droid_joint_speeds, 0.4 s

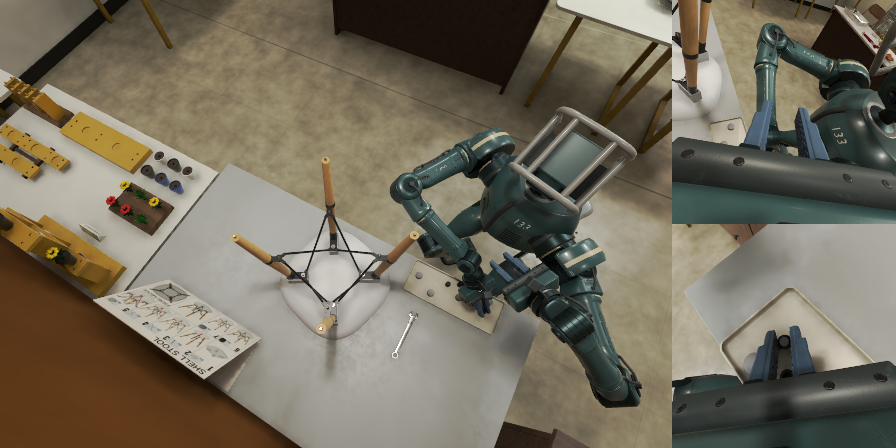R joints 96 -2 -106 110 -111 31 30, 260 220 744, -6 69 -72, 100 10 0, 15. L joints 105 67 -52 113 -31 75 -10, 296 145 1120, 0 -89 -46, -98 -9 17, 28. Torso joints 182. Base. Camera 734 251 2003, -12 -39 -91, -91 41 -6

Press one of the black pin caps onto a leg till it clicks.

[0.35, 0.34, 0.22, 0.19, 0.55, 0.12, -0.17, 1.00, 0.00, 0.00, 0.00, 0.00, 0.00, 0.00, 0.00, 0.74, -0.001, 0.000, 0.000, 0.000]
